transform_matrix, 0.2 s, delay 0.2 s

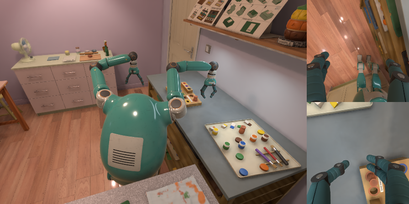R 438 -451 133, -18 -2 -98, -28 96 4, 39, tips 0 -28 146, 12 28 147, -12 28 147. L 494 164 149, 0 0 -100, 0 -100 0, 126, tips 0 75 145, 12 -74 147, -12 -74 147. Base. Camera -688 -244 796, 81 16 -56, 21 -98 1
right matrix: -0.942 -0.284 -0.179 0.438 -0.286 0.958 -0.017 -0.451 0.176 0.035 -0.984 0.133; gripper: 0.039; thumb: 0.000 -0.028 0.146; index: 0.012 0.028 0.147; middle: -0.012 0.028 0.147
left matrix: 1.000 0.001 -0.001 0.494 0.001 -1.000 -0.001 0.164 -0.001 0.001 -1.000 0.149; gripper: 0.126; thumb: 0.000 0.075 0.145; index: 0.012 -0.074 0.147; middle: -0.012 -0.074 0.147
base: 0.000 0.000 0.000

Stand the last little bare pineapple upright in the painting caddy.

right matrix: -0.970 -0.208 -0.123 0.370 -0.208 0.978 -0.010 -0.518 0.123 0.016 -0.992 0.140; thumb: 0.000 -0.029 0.145; index: 0.012 0.028 0.146; middle: -0.012 0.028 0.146
left matrix: 1.000 0.001 -0.001 0.494 0.001 -1.000 0.000 0.164 -0.001 0.000 -1.000 0.149
